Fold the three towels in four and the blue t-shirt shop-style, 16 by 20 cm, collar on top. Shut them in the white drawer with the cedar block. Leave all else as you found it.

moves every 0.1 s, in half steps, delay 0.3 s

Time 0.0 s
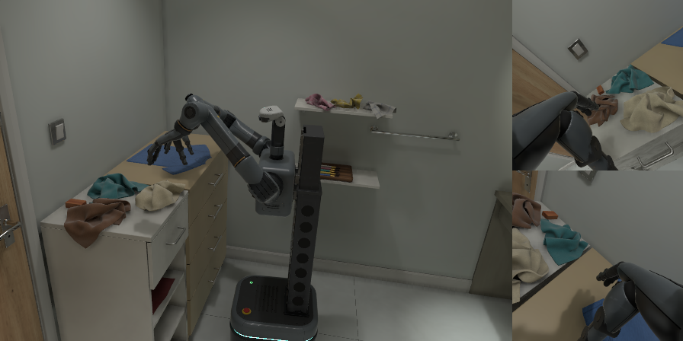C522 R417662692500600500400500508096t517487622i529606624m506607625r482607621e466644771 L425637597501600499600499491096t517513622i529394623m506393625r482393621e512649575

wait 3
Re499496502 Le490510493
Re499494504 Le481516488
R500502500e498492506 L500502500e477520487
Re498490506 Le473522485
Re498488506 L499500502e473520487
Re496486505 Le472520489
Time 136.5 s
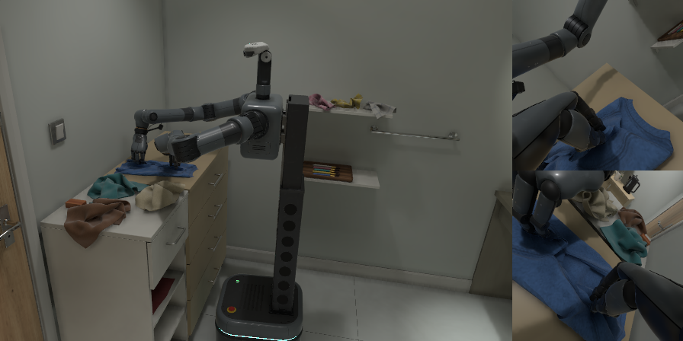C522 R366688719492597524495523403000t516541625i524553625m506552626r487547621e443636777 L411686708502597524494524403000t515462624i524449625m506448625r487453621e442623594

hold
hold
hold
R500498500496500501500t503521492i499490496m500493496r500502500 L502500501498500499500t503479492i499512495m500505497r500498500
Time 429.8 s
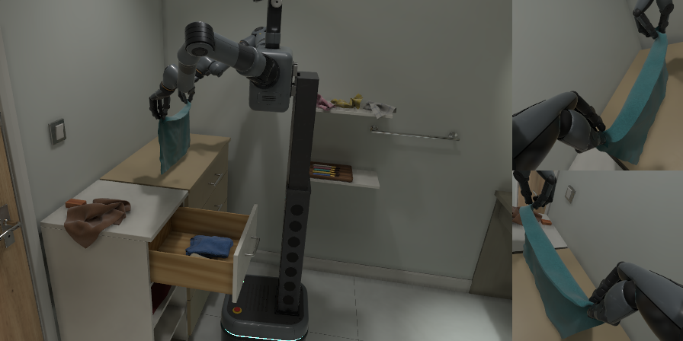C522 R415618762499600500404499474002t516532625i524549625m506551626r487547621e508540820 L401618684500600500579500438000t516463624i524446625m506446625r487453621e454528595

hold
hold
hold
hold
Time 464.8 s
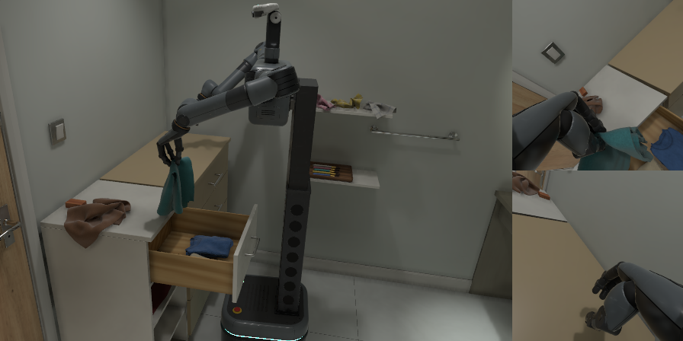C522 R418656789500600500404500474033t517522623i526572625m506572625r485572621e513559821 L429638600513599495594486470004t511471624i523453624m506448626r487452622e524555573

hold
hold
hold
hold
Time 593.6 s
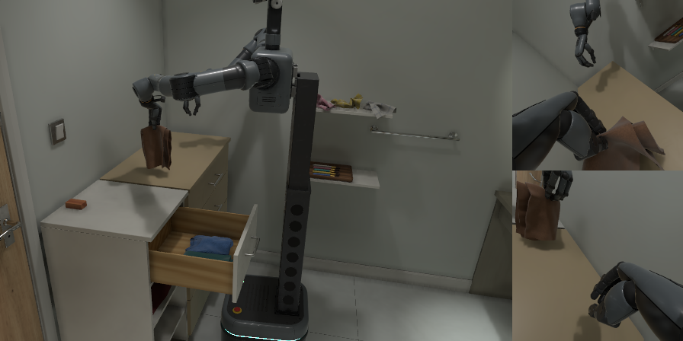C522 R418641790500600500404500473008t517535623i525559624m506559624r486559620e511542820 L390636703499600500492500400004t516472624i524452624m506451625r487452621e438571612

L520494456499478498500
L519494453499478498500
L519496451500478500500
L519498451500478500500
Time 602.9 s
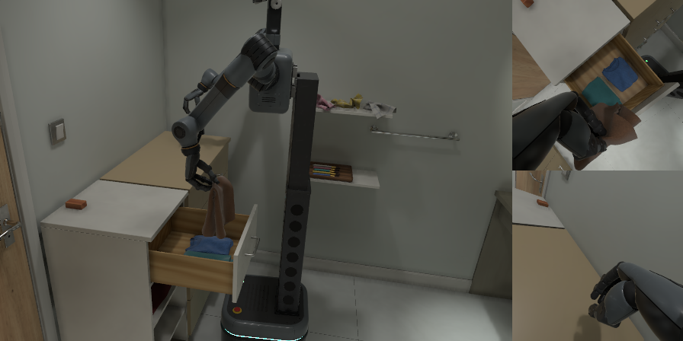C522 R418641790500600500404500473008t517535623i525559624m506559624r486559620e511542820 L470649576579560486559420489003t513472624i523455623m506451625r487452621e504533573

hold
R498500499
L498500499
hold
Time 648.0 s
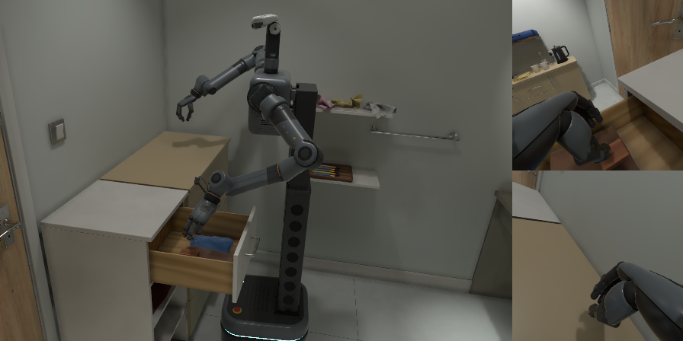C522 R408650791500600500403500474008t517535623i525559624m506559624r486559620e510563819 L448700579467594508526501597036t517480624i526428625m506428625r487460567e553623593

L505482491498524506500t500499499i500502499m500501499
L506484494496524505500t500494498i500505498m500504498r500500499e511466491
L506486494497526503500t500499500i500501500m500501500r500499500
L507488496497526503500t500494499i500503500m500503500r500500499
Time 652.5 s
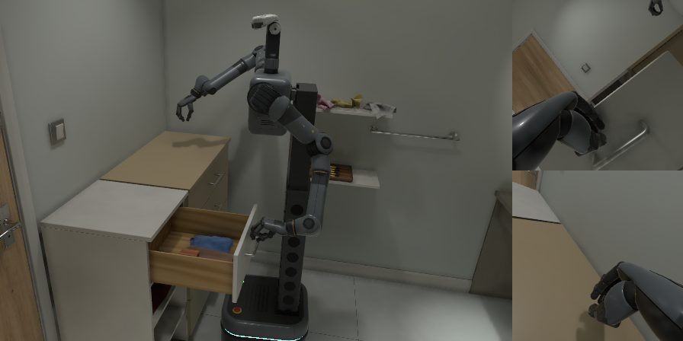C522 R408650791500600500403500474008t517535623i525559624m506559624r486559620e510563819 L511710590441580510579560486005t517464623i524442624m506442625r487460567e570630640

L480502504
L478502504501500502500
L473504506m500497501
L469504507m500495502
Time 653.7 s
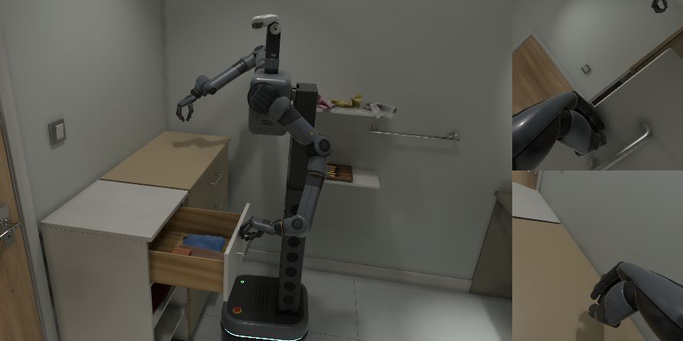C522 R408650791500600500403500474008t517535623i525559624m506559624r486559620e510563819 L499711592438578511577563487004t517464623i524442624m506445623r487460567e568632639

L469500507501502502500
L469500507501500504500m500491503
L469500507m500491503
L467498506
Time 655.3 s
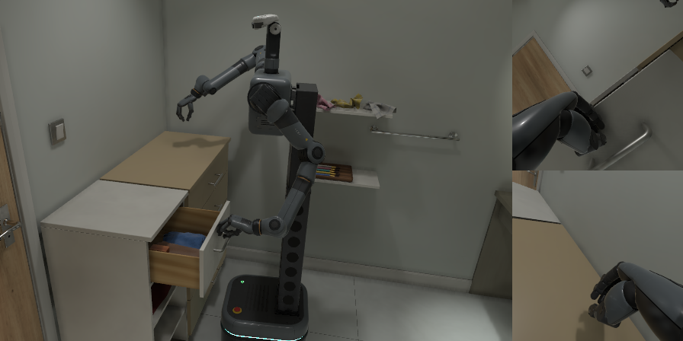C522 R408650791500600500403500474008t517535623i525559624m506559624r486559620e510563819 L478711596434574512573567488005t517464623i524442624m506442625r487460567e562638639

hold
Lm500493502
hold
L493498502
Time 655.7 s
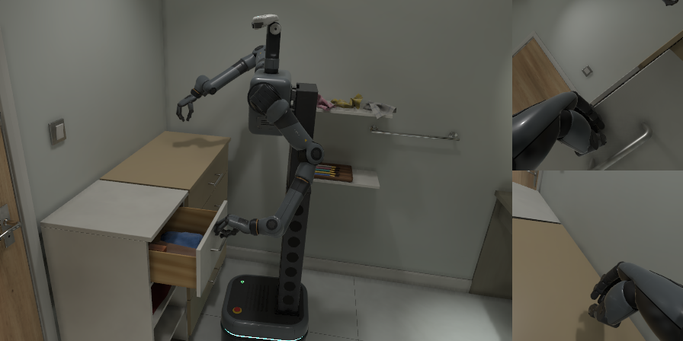C522 R408650791500600500403500474008t517535623i525559624m506559624r486559620e510563819 L475711596433573511572568488005t517464623i524442624m506442625r487460567e561639639

L489498503
L482498503499502502500
L474498504
L467498506501500502500
L462498507501500502500m500493501
L462498507
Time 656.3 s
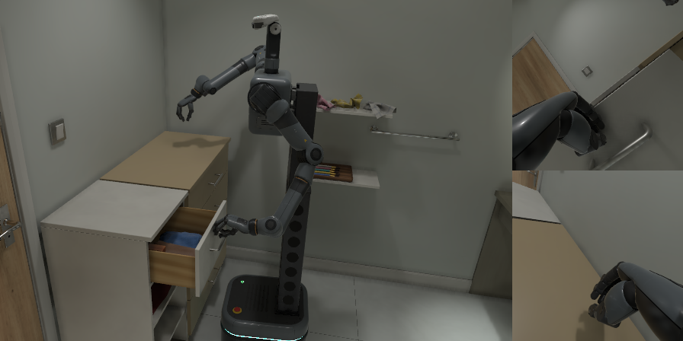C522 R408650791500600500403500474008t517535623i525559624m506559624r486559620e510563819 L474711596433573511572568488005t517464623i524442624m506442625r487460567e561639639

L462498507499502504500
L462498507m500492503
L462498507
L460498507501500502500e490506484
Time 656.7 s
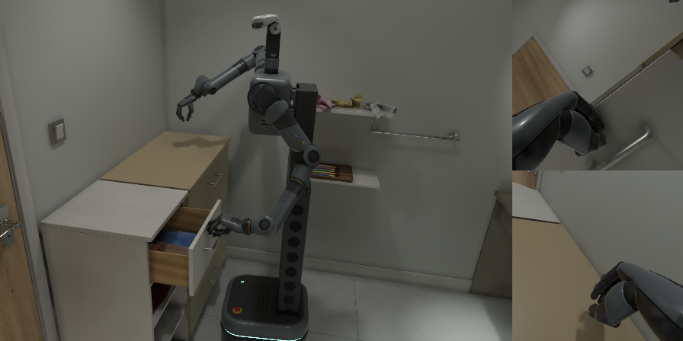C522 R408650791500600500403500474008t517535623i525559624m506559624r486559620e510563819 L467711598432572512571569488005t517464623i524442624m506443623r487460567e559641638

L460498507501502504500m500492503e493504475
L462498507e495502475
L462498507499500502500m500492503e495502475
L462498507501500502500e493502475
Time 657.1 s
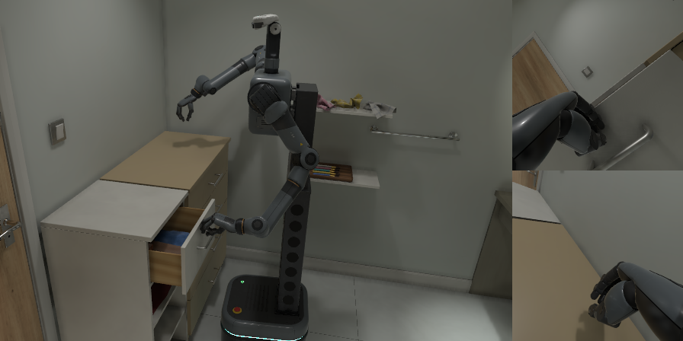C522 R408650791500600500403500474008t517535623i525559624m506559624r486559620e510563819 L460711599430570512569571488005t517464623i524442624m506443624r487460567e556643637

L462498507e491504476
L462498507499502502500e491504476
L460498507e489504476
L460498507499500502500e489502476
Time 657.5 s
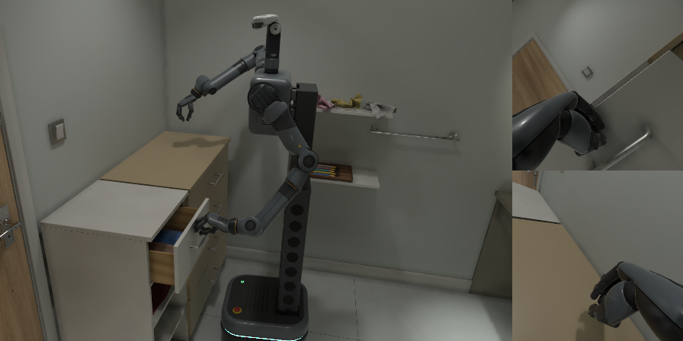C522 R408650791500600500403500474008t517535623i525559624m506559624r486559620e510563819 L454711600429569513568572488005t517464623i524442624m506442625r487460567e555644632

L462498507e489502476
L462498507499500502500e486504477
L462498507
L462498507501502502500
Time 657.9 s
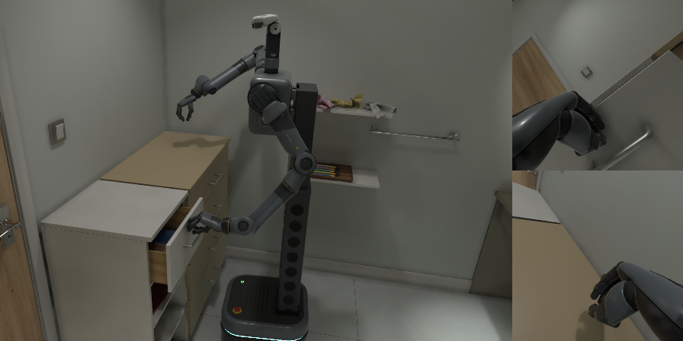C522 R408650791500600500403500474008t517535623i525559624m506559624r486559620e510563819 L446712601428568513567573488005t517464623i524442624m506442625r487460567e553644627

L464498508m500493502
L469498507499500502500
L475496505
L482496505
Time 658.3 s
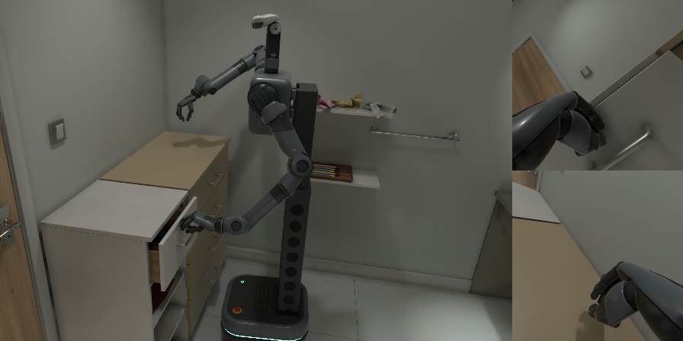C522 R408650791500600500403500474008t517535623i525559624m506559624r486559620e510563819 L440712602427567513566574488005t517464623i524442624m506442625r487460567e550646624

hold
L491498503
L493498502
hold
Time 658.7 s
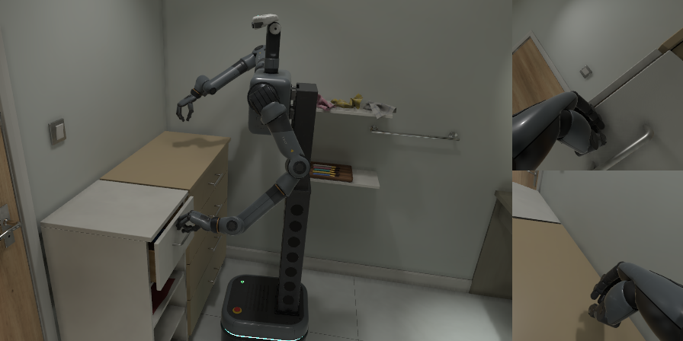C522 R408650791500600500403500474008t517535623i525559624m506559624r486559620e510563819 L436712603427567513566574489005t517464623i524442624m506442625r487460567e548647624

Lm500494502
L491498501
L489498503
L487498502
L487498502
L487498502
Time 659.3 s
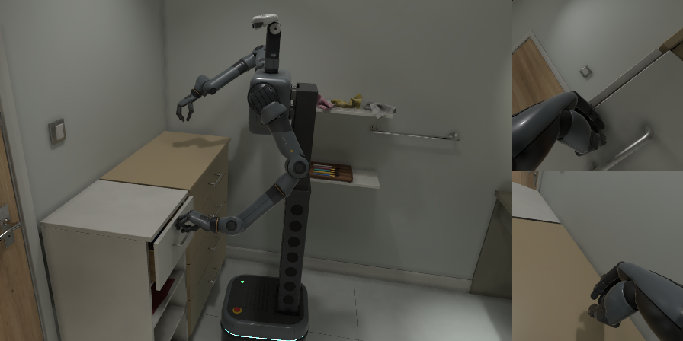C522 R408650791500600500403500474008t517535623i525559624m506559624r486559620e510563819 L435712603427567513566574489005t517464623i524442624m506442625r487460567e547647624

L487498502
L487498502
L489498503
L489498503
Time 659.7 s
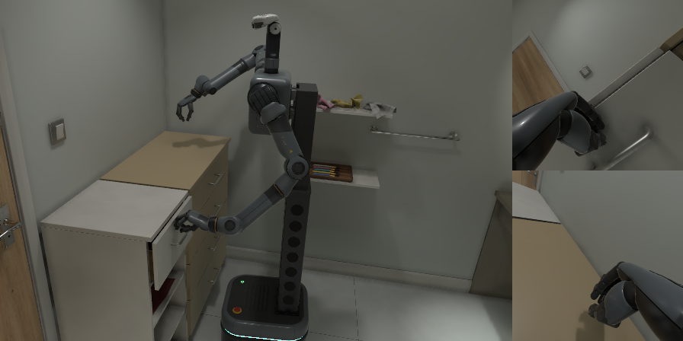C522 R408650791500600500403500474008t517535623i525559624m506559624r486559620e510563819 L434711603427567513566575489005t517464623i524442624m506442625r487460567e546648623

L487498502
L487498502
L487498502m500494503
L487498502
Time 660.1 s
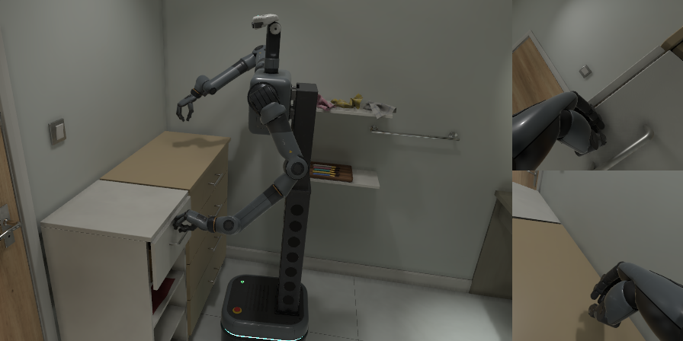C522 R408650791500600500403500474008t517535623i525559624m506559624r486559620e510563819 L433711603427567513566574489005t517464623i524442624m506443624r487460567e546648623

L487500502
L489500503
L489500503
L487500502m500494501
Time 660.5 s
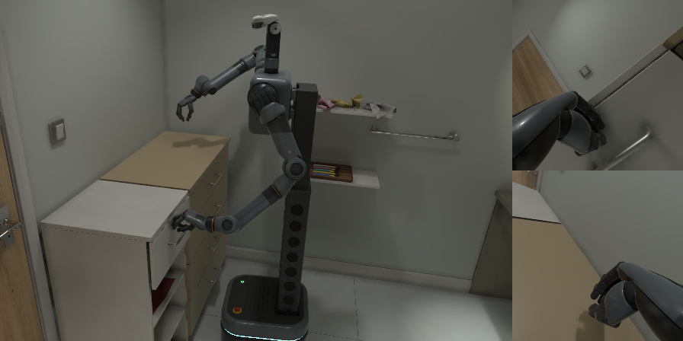C522 R408650791500600500403500474008t517535623i525559624m506559624r486559620e510563819 L431711604427567513566575488005t517464623i524442624m506443625r487460567e545649623

L487500502
L487500502
L487498502
L487500502
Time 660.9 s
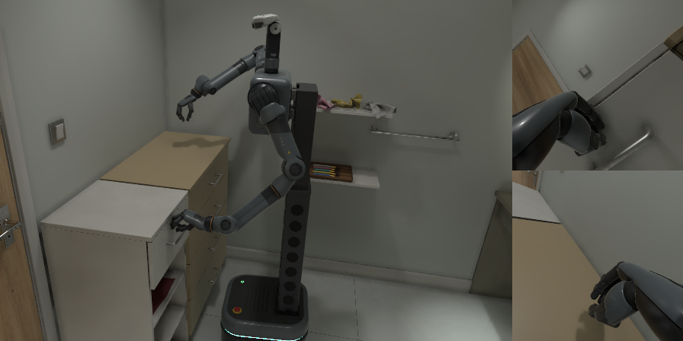C522 R408650791500600500403500474008t517535623i525559624m506559624r486559620e510563819 L430711604426567513566575488005t517464623i524442624m506442625r487460567e544649623

L485500502
L482500503m500492503
L498502499m500491503
hold
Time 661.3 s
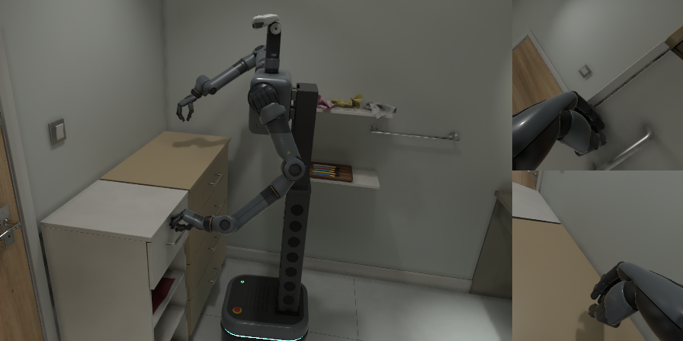C522 R409650791500600500403500474008t517535623i525559624m506559624r486559620e510563819 L429711604426566513565575489004t517464623i524442624m506444624r487460567e543649623

Lm500492503
hold
hold
hold
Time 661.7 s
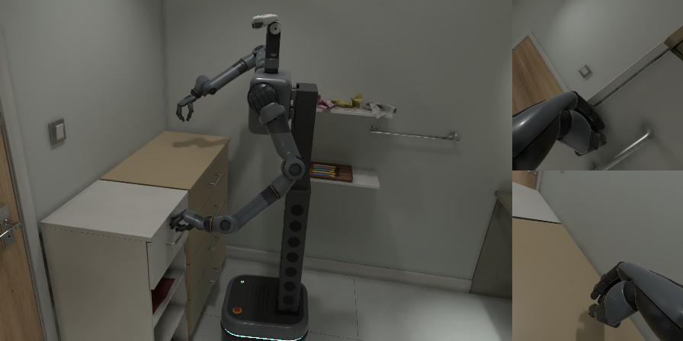C522 R408650791500600500403500474008t517535623i525559624m506559624r486559620e510563819 L429712604426566513565575488006t517464623i524442624m506442625r487460567e543649623

Rt500494500i501506500m500506500r499506500 L498498499t500506500i501494500m500488501
Rt500488500i501511500m500511500r499511500 L506496500501500498500t500512500i501489500m500481500
R498498499t500484500i501516500m500515500r499516501 L516494496499500496500t500516500i501484500m500474499
Rt500482500i502517500m500517500r498517501 L522492496t500518500i502483500m500470498
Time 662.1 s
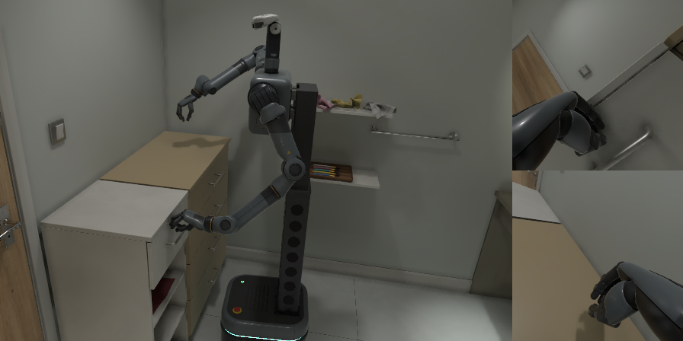C522 R408650791500600500403500474008t517535623i525559624m506559624r486559620e510563819 L430712604426567513566575488006t517464623i524442624m506441625r487460567e543649623

Rt500483500i502517500m500517500r499517500 L526490496499502498500t500518500i502482500m500470496
R499498502t500488500 L531490493499502496500t500513500m500476496
R498496499 L532490491499500496500m500495500
L531490493499498496500m500511503
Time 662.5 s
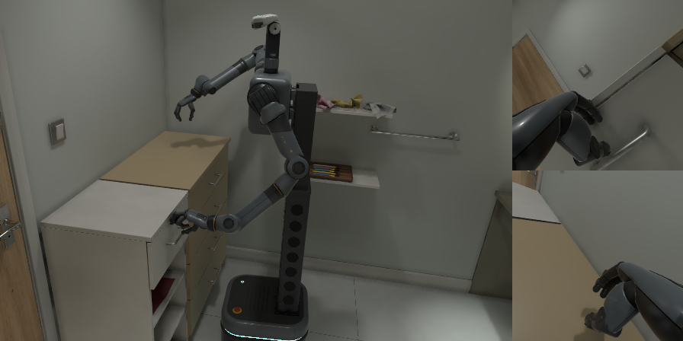C522 R408650791500600500403500474045t517517623i526578624m506578624r485578621e510563819 L434711603428568512567573488047t517482623i526424624m506414624r487460567e547647623

L531486493500500494500m500515503
R500498500 L530486492500500494500
L528484492499500496500
R500498500 L528482492499500496500
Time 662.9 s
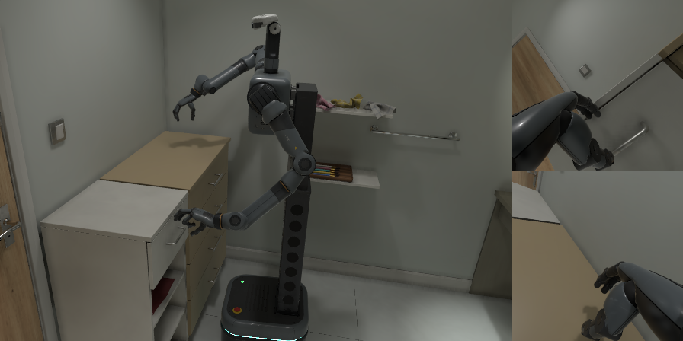C522 R408650791500600500403500474062t517508623i527586624m506586624r484586621e510563819 L441708602431571512570571488066t517492623i527414624m506406624r487460567e553643622

L528480492500500494500
R502498501 L527480494500500494500m500501500
L523482493499500496500
R500498500 L519482493499500498500
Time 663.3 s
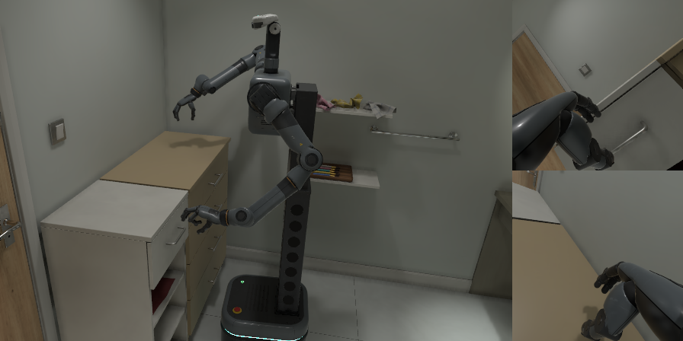C522 R408649791500600500403500474062t517507623i527586624m506586624r484586621e510563819 L447704600434574512573567487063t517493623i527414624m506413624r487460567e559638621

L514486496499500498500
L509492497
L505494497
hold
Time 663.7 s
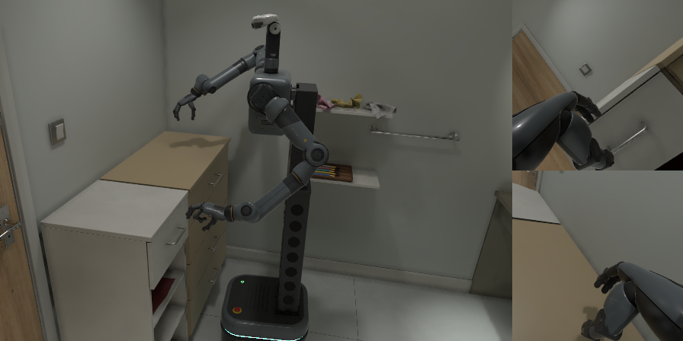C522 R408649791500600500403500474062t517507623i527586624m506586624r484586621e511563819 L452701599436576511575565487062t517493623i527414624m506414624r487460567e564633620

hold
hold
hold
hold
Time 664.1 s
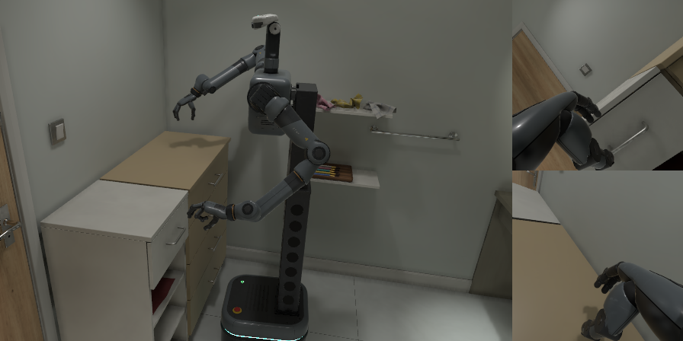C522 R408649791500600500403500474062t517507623i527586624m506586624r484586621e511563819 L453699598437577511575564487062t517493623i527414624m506414624r487460567e565631620

hold
hold
hold
hold
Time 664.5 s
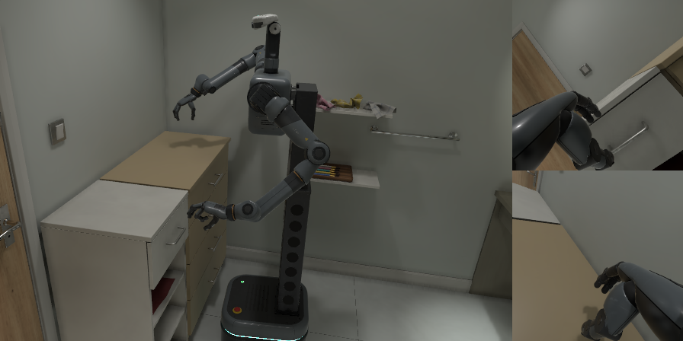C522 R408649791500600500403500474062t517507623i527586624m506586624r484586621e511563819 L453699598437577511575564487062t517493623i527414624m506414624r487460567e565631620

hold
hold
